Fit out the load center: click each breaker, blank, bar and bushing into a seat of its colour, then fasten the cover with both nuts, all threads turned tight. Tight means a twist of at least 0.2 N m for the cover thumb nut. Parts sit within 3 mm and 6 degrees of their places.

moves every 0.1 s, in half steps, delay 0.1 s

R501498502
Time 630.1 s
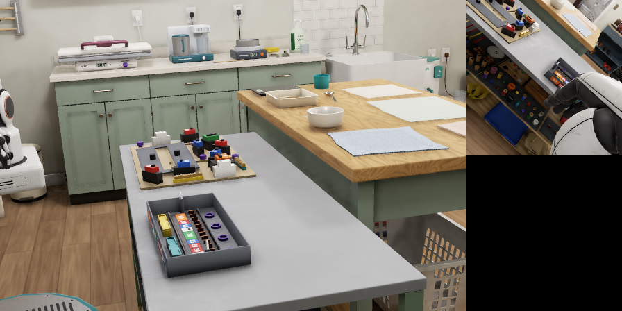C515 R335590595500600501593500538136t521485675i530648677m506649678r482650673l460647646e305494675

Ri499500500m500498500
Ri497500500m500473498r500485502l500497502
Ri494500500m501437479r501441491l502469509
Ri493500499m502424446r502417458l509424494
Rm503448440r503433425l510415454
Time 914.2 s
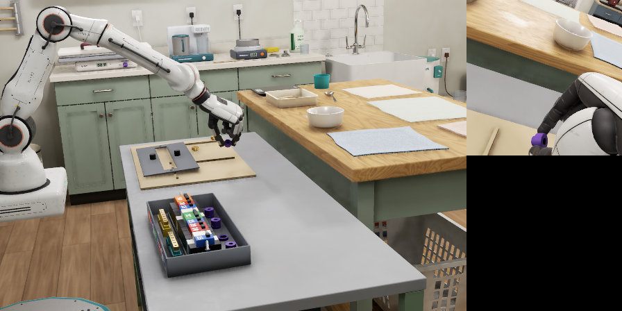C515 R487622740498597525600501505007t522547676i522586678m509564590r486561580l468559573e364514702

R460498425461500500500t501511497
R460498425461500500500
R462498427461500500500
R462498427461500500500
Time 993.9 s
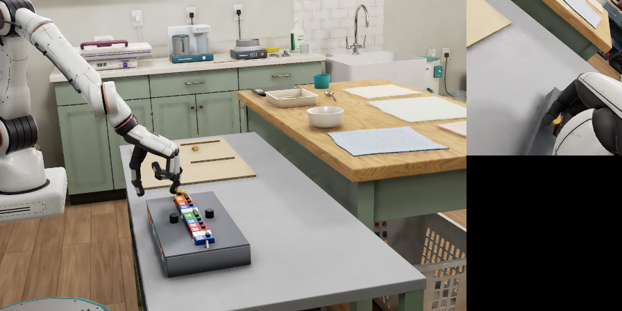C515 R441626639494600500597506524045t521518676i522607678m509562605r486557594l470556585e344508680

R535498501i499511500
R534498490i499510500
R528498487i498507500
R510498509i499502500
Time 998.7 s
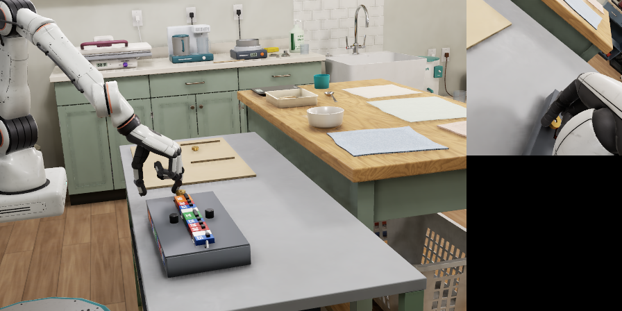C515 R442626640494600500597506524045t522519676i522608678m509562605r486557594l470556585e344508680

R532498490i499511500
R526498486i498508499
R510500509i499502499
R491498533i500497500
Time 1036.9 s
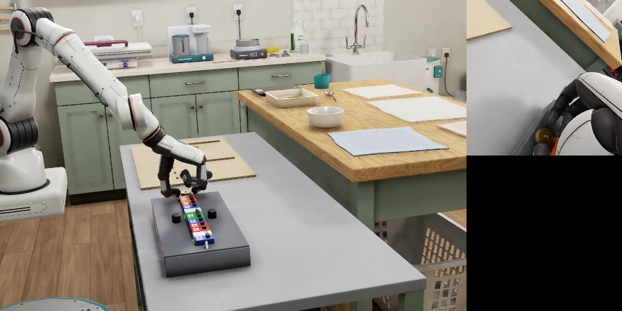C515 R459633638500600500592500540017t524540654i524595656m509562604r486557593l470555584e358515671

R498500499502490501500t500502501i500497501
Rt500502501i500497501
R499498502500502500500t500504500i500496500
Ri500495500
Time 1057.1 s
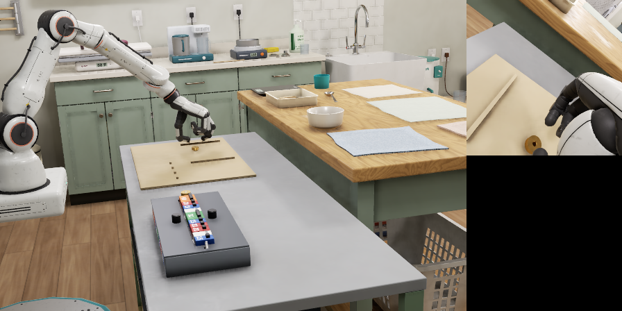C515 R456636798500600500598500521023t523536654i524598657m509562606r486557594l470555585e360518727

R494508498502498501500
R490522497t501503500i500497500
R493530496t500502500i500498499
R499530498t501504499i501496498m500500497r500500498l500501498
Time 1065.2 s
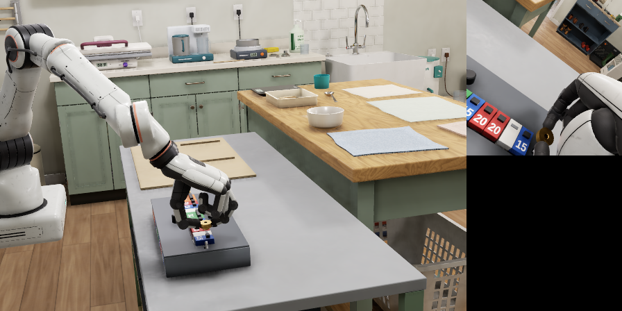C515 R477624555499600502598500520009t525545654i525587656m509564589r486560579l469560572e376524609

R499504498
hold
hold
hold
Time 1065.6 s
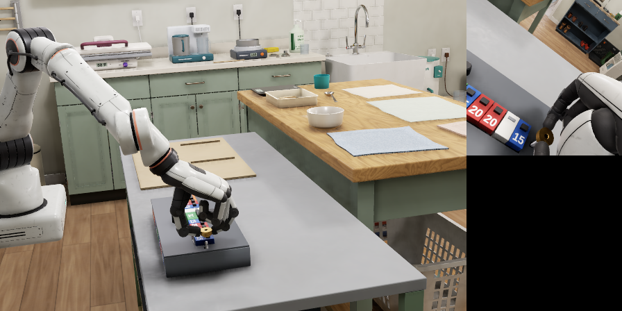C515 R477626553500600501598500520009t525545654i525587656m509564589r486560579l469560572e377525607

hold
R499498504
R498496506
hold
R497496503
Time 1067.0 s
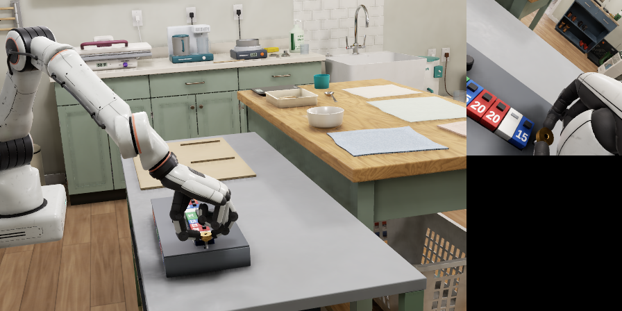C515 R477629553500600499598500520009t525545654i525587656m509564589r486560579l469560572e377525608

R499506502
R499504502
hold
hold
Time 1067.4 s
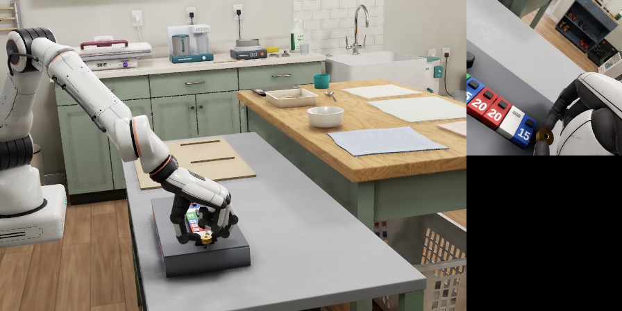C515 R477630553500600499598500520009t525545654i525587656m509564589r486560579l469560572e377525607

R500500500502466501500
R500504500503436503500
R498510499503452503500
R499508502504490501500
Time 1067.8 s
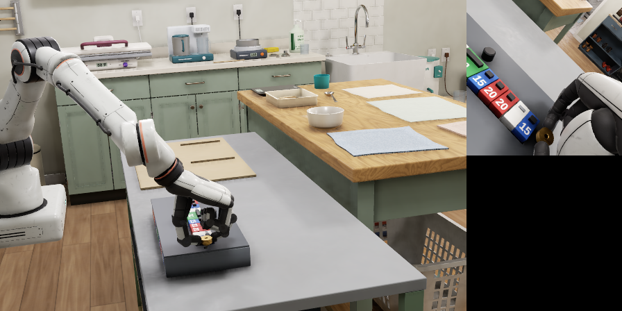C515 R477631553500600499589501546009t525545654i525587656m509564589r486560579l469560572e381530603

R498502501502528501500
R498498501500554500500
R498498501498566499500
R496498501498564499500t502506498i501495498
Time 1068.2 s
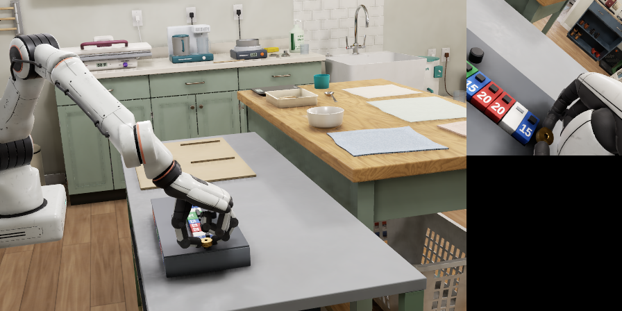C515 R477632553499600501597501523009t524545654i525587656m509564589r486560579l469560572e380529604

R497496503498540499500t500502499i500498499
Rt500499500i500501500
R498496501498498499500t500498500i500501500
R498494501498494499500t500498500i500502500
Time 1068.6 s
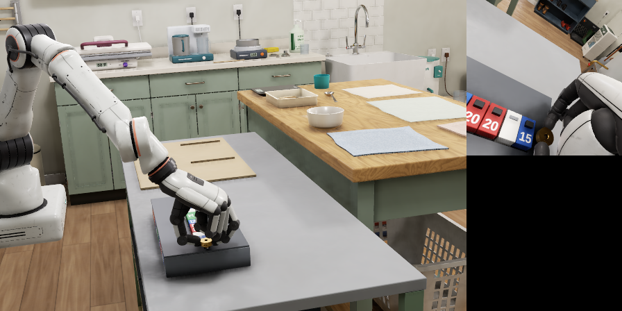C515 R477632553499600501600501499011t524544654i525588656m509564589r486560579l469560572e376523610

R498486501498490499500t500498500i500502500
R498476501500486500500t500495500i499506500m500499502r500499502l500499502
R500470500500478500500t499491500i498510500m500499508r500496504
R499470502500472500500t499492501m500497510r500498508l501497507
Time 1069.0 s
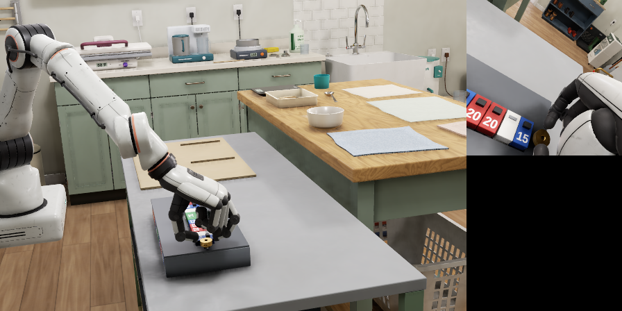C515 R476629553499600500600501508017t524540654i524593656m509563591r486560581l469559573e376523610

R498480501500480500500m500499510r500499506l502496506
Rm500500507r500500504l501498507
Rt500499500m500501505r500500503l501499505
Rr500500503l500501504
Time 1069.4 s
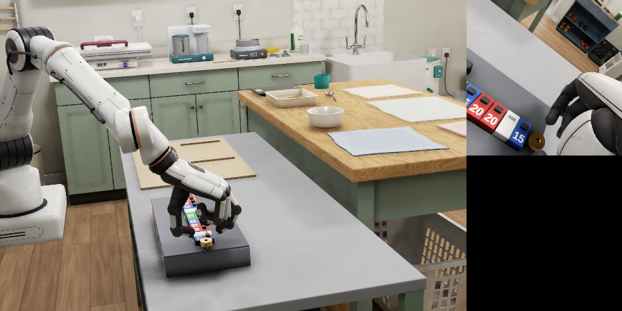C515 R476626553499600500598501520026t523533655i523600656m509562603r486557588l470555581e376524608

R499494502m500500502r500500503l500500502
R497476510r500500503l500500501
R495460526r500500503
R489464557
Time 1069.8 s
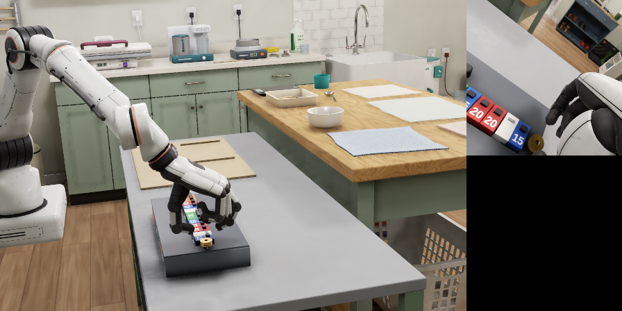C515 R476623554499600500598500520027t523533655i523600656m509562605r486557592l469555584e376524608

R481480586
R477494606501500498500
R474502617
R473508623
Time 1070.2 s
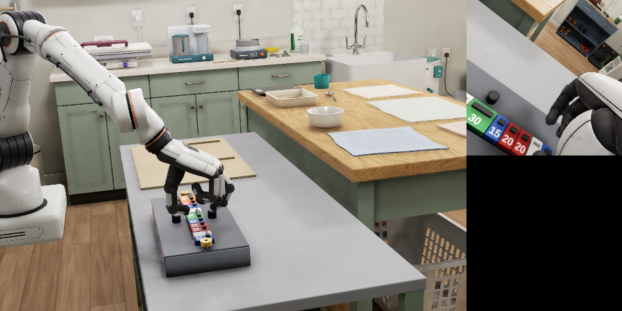C515 R473619570501600500598499519027t523533655i523600656m509562606r486557594l469555584e369515620

R474506626
R475506624
R473506623502498499500
R475506614
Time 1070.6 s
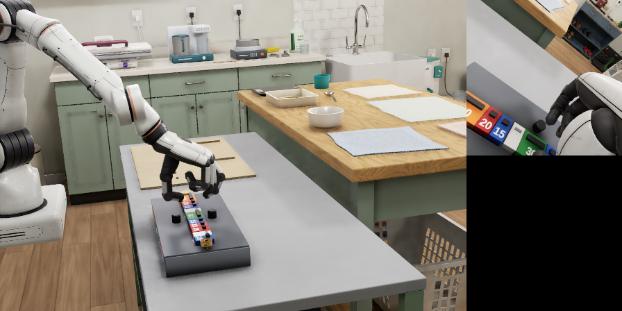C515 R467622600501600500598499519027t523533655i523600656m509562606r486557594l469555584e359509633

R477506606
R482508590
R484512574
R488520551
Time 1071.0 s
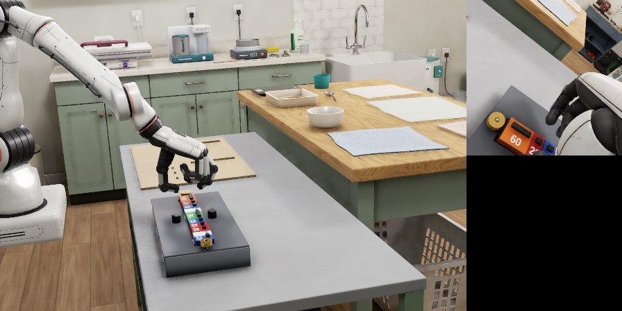C515 R462624621502600500598498520027t523533655i523600656m509562606r486557594l469555584e349506642

R494524529502500499500
R496516514
hold
hold
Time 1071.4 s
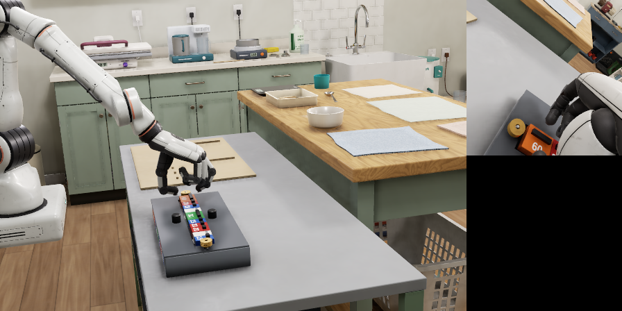C515 R461628627502600501598498520027t523533655i523600656m509562606r486557594l469555584e348506643

R501498498
hold
hold
R500500500
hold
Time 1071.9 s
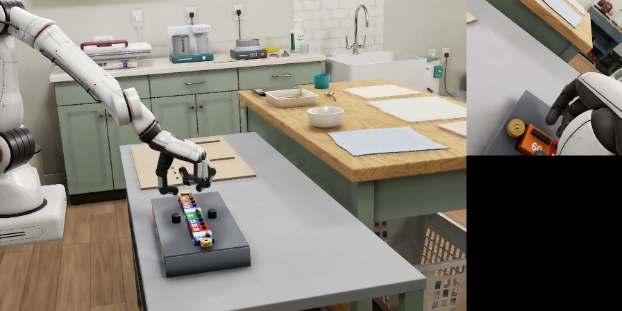C515 R461628627502600501598498520027t523533655i523600656m509562606r486557594l469555584e348506643

hold
hold
R499510498
R497522497
R497526497
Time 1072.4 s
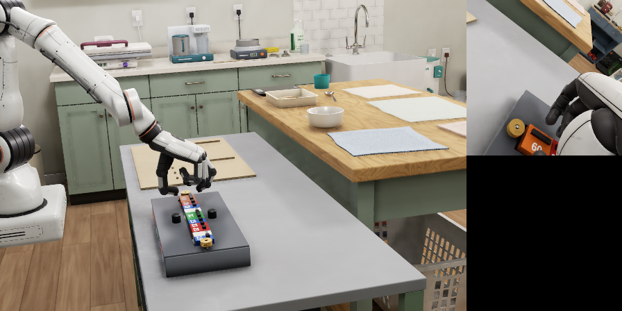C515 R461628627502600501598498520027t523533655i523600656m509562606r486557594l469555584e349506643

R499520498
R500514500
R499508502
hold
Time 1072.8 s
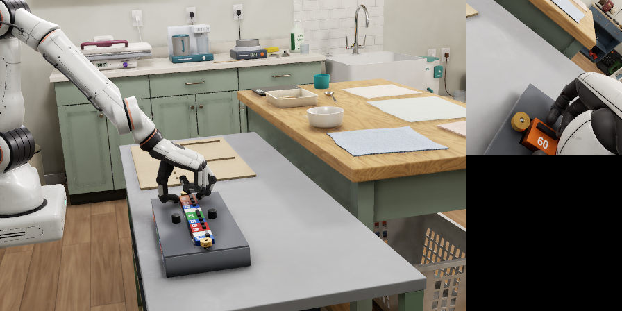C515 R461633627502600501598498520027t523533655i523600656m509562606r486557594l469555584e352506642

hold
hold
Rt501507500i501495500
hold
Ri501495500
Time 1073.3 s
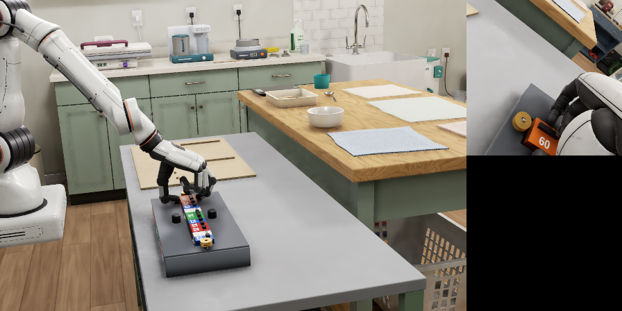C515 R461634627502600501598498520022t524536655i524597656m509562606r486557594l469555584e352506642

Rt500501499i500498499
Rt500507497i501493497m500500496r500500497l501501498
Rt501513495i502488495m500499495r500500496l501501496
Rt501514495i502487495m500500495r500500496
Rt501515495i502486495m500500495r500500496l501501496
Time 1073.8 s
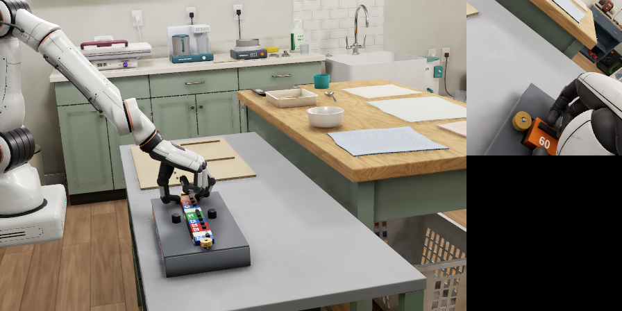C515 R461634627502600501598498520019t524538654i524595656m509561601r486557590l470556581e352506642

Rm500500495r500500496l501501497
Rm500500496r500500496l501501497
Rm500500496r499501496l500501497
Rm500500496r499501496l500500497
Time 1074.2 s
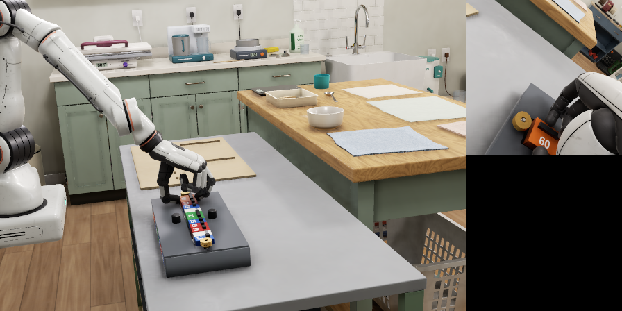C515 R461634627502600501598498519019t524538654i524595656m509562595r486557586l470558577e352506642

R499498504m500500496r500501496l500501497
R500496506
R500496508m500502498r500502498l500501498
R499496510
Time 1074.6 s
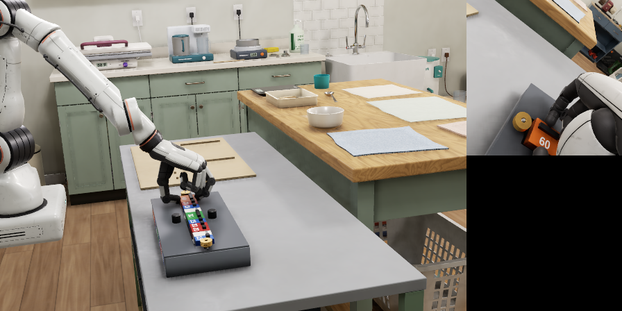C515 R461634627502600501598498519019t523538655i524595656m509562591r486558581l470559574e352506642

R500494508m500502498r499502498
R500494506
R501494504
hold
hold
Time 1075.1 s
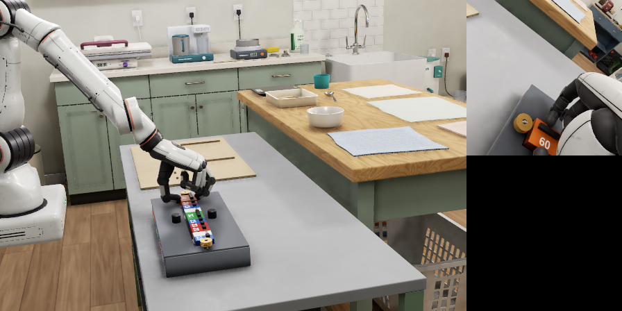C515 R461633628502600501598498519021t523538655i524595656m509564589r486560580l469559572e352506642

R499494502
R500492500
hold
R500492500
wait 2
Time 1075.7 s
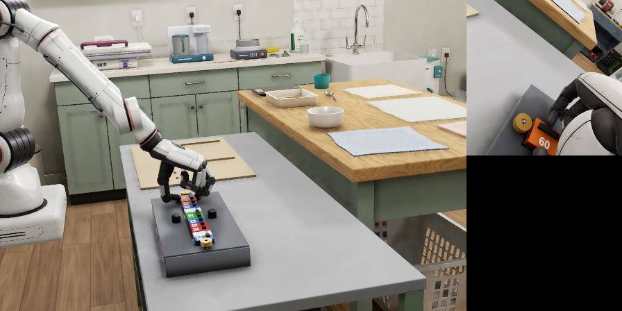C515 R461633627502600501598498519020t523538655i524595656m509564589r486560580l469559572e352506642

R500494500
R499498498
R499500498
R498502499
R500504500
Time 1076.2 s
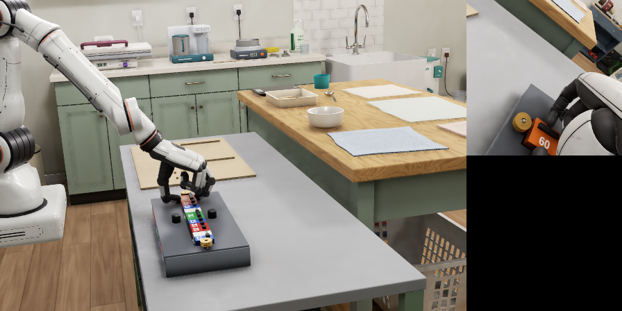C515 R461634627502600501598498519020t524538655i524595656m509564589r486560580l469559572e352506642

R500506500
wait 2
R498502499
R498498499
hold
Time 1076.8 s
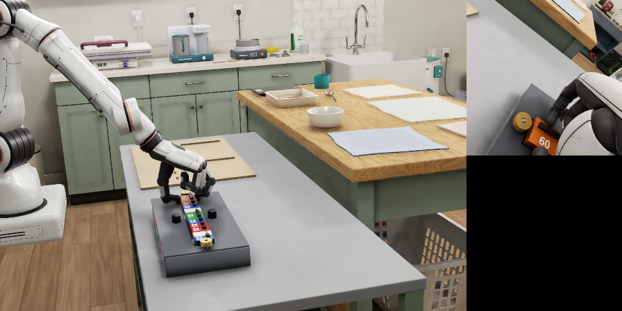C515 R461634627502600501598498520020t524538654i524595656m509564589r486560580l469559572e352506642

hold
R498498501
hold
hold
R499498502
Rt502515495
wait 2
R498498499
hold
R498496499
hold
R500494500
